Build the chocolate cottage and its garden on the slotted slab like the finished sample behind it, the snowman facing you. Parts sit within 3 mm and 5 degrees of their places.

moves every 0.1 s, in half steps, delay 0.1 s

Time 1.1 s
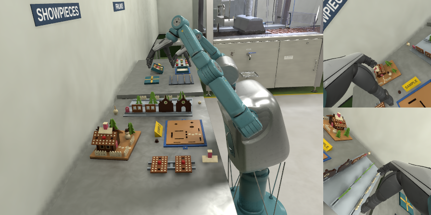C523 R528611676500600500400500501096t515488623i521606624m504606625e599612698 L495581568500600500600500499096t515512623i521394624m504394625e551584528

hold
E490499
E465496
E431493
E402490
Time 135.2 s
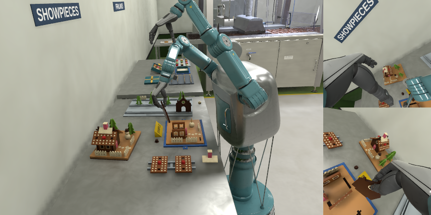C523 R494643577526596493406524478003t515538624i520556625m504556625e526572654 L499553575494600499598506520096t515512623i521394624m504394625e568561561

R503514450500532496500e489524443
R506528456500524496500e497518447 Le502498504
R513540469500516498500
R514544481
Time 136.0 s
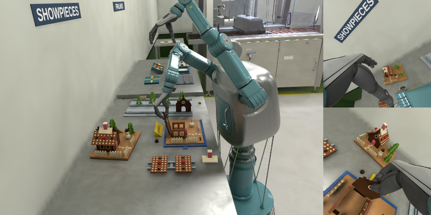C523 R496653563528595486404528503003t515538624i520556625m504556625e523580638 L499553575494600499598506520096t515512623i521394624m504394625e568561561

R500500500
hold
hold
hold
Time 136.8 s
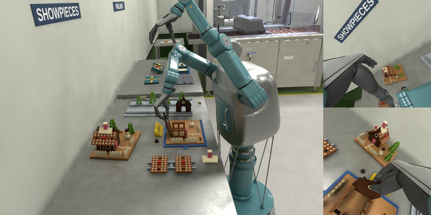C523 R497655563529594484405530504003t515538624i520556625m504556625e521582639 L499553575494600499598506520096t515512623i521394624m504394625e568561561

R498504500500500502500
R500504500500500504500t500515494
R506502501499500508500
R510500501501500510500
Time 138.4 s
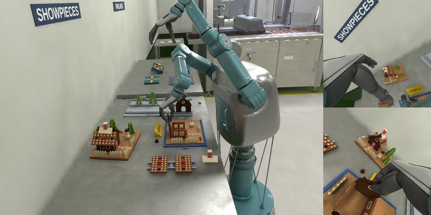C523 R501656560511599496401511504002t514538624i520556625m504556625e525581631 L499553575494600499598506520096t515512623i521394624m504394625e568561560

hold
R500500500500500502500
R502500500e494508499
R506502499501500506500e494512495
R508502497503500508500t502514495i500490496m500494497e497510492 Le504500504
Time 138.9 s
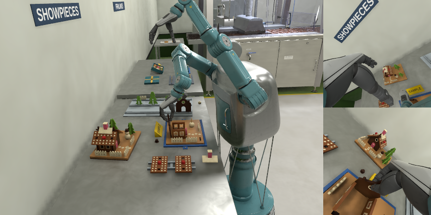C523 R502656560509599496401509504002t514538624i520556625m504556625e524582631 L499553575494600499598506520096t515512623i521394624m504394625e568561560

R511502495505500509500e501508488
R510502497505500509500e501506486 Le505498507
R510504497503500508500e501508484
R510502497503500508500e501508488
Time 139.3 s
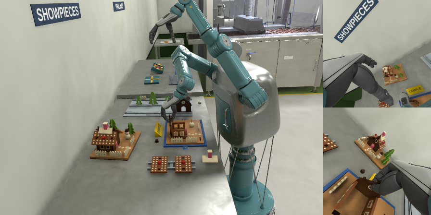C523 R503657560504600499400504504002t515538624i521555625m504556625e524583629 L499553575494600499598506520096t515512623i521394624m504394625e568561560

R508502497503500506500e499510492 Le500500500
R504502496502500504500t501511496i500493497m500496498e496510496
Rt500504499i500498499m500499499e496508498
Rt500499500i500501500m500501500
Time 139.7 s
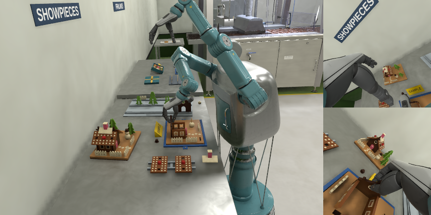C523 R504657559499600501400499504003t515538624i521555625m504556625e524585627 L499553575494600499598506520096t515512623i521394624m504394625e568561561

Rt500499500i500501500m500501500
Rt500498500i500502500m500502500
Rt500498500i500502500m500502500
Rt500496500i500505500m500504500
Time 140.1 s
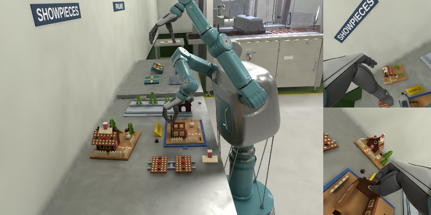C523 R505657559499600501400499504007t514535624i521558625m504558625e524585627 L499553575494600499598506520096t515512623i521394624m504394625e568561560

Rm500504500
Rt501498500
Rt501499500
hold
hold
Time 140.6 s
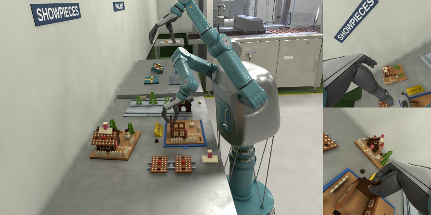C523 R504657559499600501400499504015t515532624i521562625m504562625e524585627 L499553575494600499598506520096t515512623i521394624m504394625e568561560

R502498500
R502494500e494508503
R500480500e487514509 Le503500506
R498468502e487514513
R497454510500504500500e484512519 Le504498504
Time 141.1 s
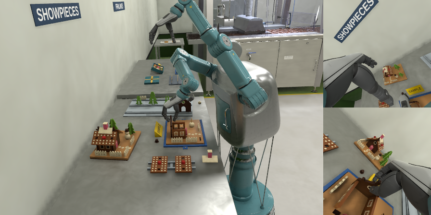C523 R505654559499600500400499504015t515532624i521562625m504562625e523587628 L499553575494600499598506520096t515512623i521394624m504394625e568561561

R494450522500508500500t500501500e484512525
R484458543500514500500i500499500m500499500e485502537
R476474564500520500500
R468492585500528500500
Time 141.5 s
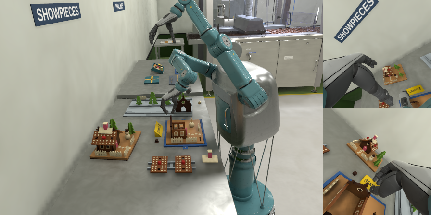C523 R502645566499600500401499512014t515532624i521562625m504562625e519588633 L499553575494600499598506520096t515512623i521394624m504394625e568561561

R465504597500532500500
R460510603500534500500
R460512605502534500500e491500574
R460512607502534500500e495500574 Le504500504
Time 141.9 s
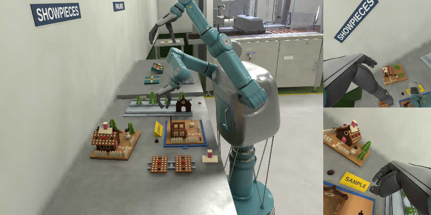C523 R495646586499600500406499534013t515532624i521561625m504561625e516588647 L499553575494600499598506520096t515512623i521394624m504394625e568561561

R462510605500534500500e497504574
R462510605500534498500e505496571
R460512607500534498500e512490567
R460510605500536500500e512496565
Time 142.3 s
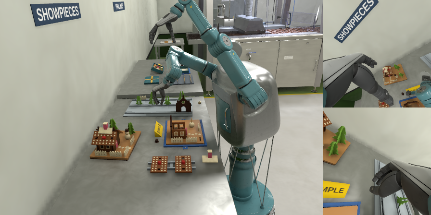C523 R487648608499600500417499556013t515532624i521561625m504561625e516588663 L499553575494600499598506520096t515512623i521394624m504394625e569561561

R460510605500536500500e510508565 Le500500500
R460512605502534500500e510514563
R460512605502534500500e510518561
R460510605500534500500e513518557
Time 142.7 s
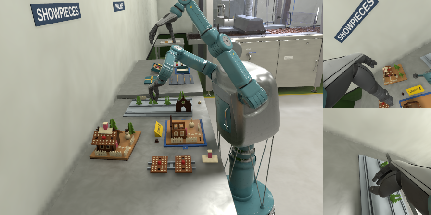C523 R479651630500600500433500575013t515532624i521561625m504561625e518589677 L499553575494600499598506520096t515512623i521394624m504394625e569561561

R462512607500534500500e515518554
R462512605500534500500
R460512605502534500500
R460510605502534500500
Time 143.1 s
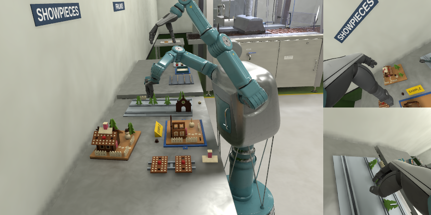C523 R470654655500600500457500590013t515532624i521561625m504561625e522594691 L499553575494600499598506520096t515512623i521394624m504394625e568561561

R462512605500534500500e511516531
R460512605500534500500e510514525
R460510605500534502500
R460510605502534500500
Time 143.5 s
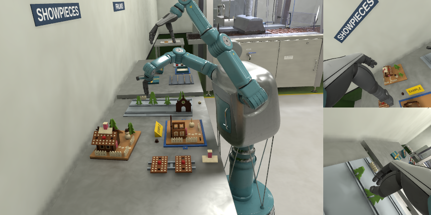C523 R463656674501600500477500597013t515532624i521561625m504561625e524597696 L499553575494600499598506520096t515512623i521394624m504394625e569561561

R462512605502534500500
R463516597500532500500
R468522587500528502500
R474532566502522502500
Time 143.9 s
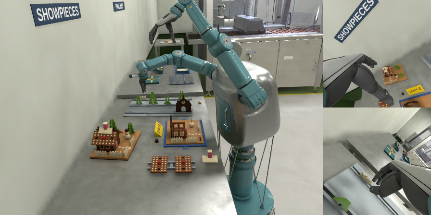C523 R455659697501600499503501600013t515532624i521561625m504561625e522603697 L499553575494600499598506520096t515512623i521394624m504394625e569561561

R482538545502516500500
R490534523
R495526510
R500516502500500502500
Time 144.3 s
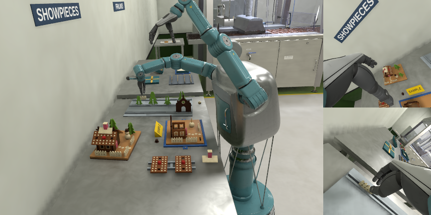C523 R453666704501600500510500599013t515533624i521561625m504561625e520607695 L499553575494600499598506520096t515512623i521394624m504394625e569561561

hold
R500502498
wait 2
R500502500
R498504500
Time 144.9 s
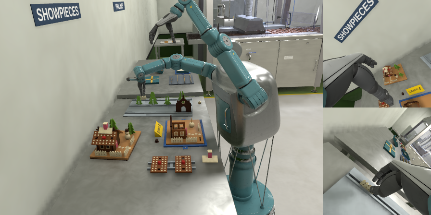C523 R452667704500600500511500599013t515533624i521561625m504561625e520608696 L499553575494600499598506520096t515512623i521394624m504394625e569561561

R498512500
R498522498
R498528498
R498530500
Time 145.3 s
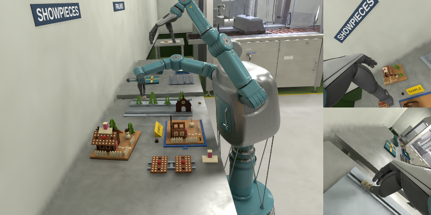C523 R452670704500600500511500599013t515533624i521561625m504561625e520609695 L499553575494600499598506520096t515512623i521394624m504394625e569561561

R500520500
R500510500
hold
hold
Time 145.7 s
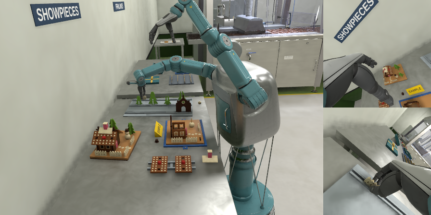C523 R452674704500600500511500599013t515533624i521561625m504561625e519611695 L499553575494600499598506520096t515512623i521394624m504394625e569561561

Rt500503500i500498500m500498500
Rt500505500i500495500m500495500
hold
Rt500505500i500495500m500495500
Rt500504500i500495500m500495500
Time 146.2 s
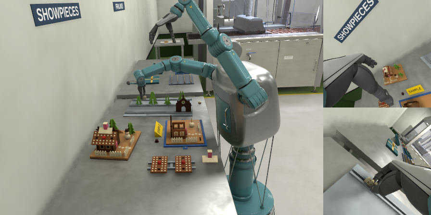C523 R452674704500600500511500599006t515536624i521557625m504558625e519611695 L499553575494600499598506520096t515512623i521394624m504394625e569561561

Rt500499500m500495500
Rt500503499i499498499m501500500
Rt501508497i499497498m501500499
Rt501514495i499495497m501499498
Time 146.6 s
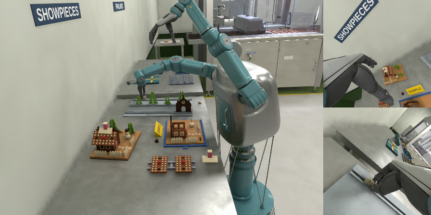C523 R452674704500600500511500599003t515536625i521554626m504554626e519611695 L499553575494600499598506520096t515512623i521394624m504394625e569561561

Rt501512496m500497498
Rt501510497m500496498
R500498500i500493498
R500496500
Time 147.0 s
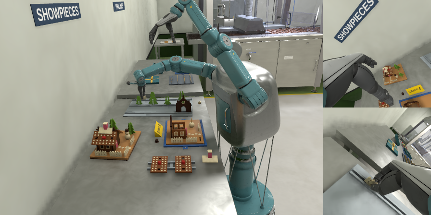C523 R452674704500600500511500599001t515539624i521555625m504556625e519611695 L499553575494600499598506520096t515512623i521394624m504394625e569561561

R500488500
R500480500
R500474500e502482498
R500476500
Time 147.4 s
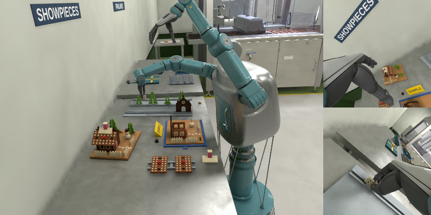C523 R452672704500600500511500599001t515539624i521555625m504556625e519611695 L499553575494600499598506520096t515512623i521394624m504394625e569561561

R500482498
hold
R500496500
hold
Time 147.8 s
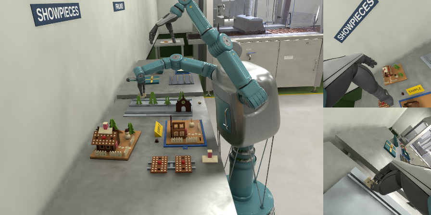C523 R452668703500600500511500599001t515539624i521555625m504556625e520608695 L499553575494600499598506520096t515512623i521394624m504394625e569561561

hold
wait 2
R500494500
R500480500
R500462500
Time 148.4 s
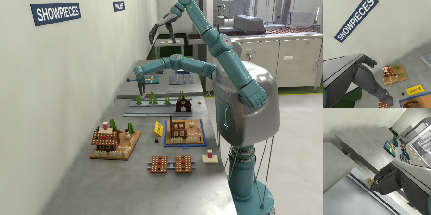C523 R452668703500600500511500599001t515539624i521555625m504556625e520608695 L499553575494600499598506520096t515512623i521394624m504394625e569561561

R500438500
R500420500
R500408500
R500404500e504458482
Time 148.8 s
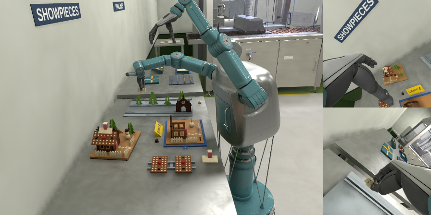C523 R452656704500600500511500599001t515539624i521555625m504556625e521604695 L499553575494600499598506520096t515512623i521394624m504394625e569561561

R500406500502500500500
R500412498
R500432500
R500452500
